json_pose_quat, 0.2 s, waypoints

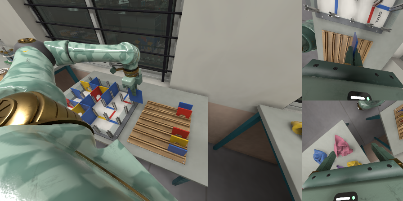R 403 -412 461, 0 0 -100, 0 100 0, 110. L 383 383 206, 0 0 -100, 94 35 0, 3. Base. Head 41 48. Camera 131 52 591, 51 44 -74, 65 -76 0
{"right": {"position": [0.403, -0.412, 0.461], "rotation": [0.002, 0.000, -1.000, -0.001], "gripper": 0.110}, "left": {"position": [0.383, 0.383, 0.206], "rotation": [0.001, 0.571, 0.821, 0.000], "gripper": 0.003}, "base": [0.000, 0.000, 0.000], "head": [0.708, 0.831]}

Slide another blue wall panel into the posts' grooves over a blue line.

{"left": {"position": [0.360, 0.433, 0.205], "rotation": [-0.002, 0.571, 0.821, 0.001], "gripper": 0.000}}
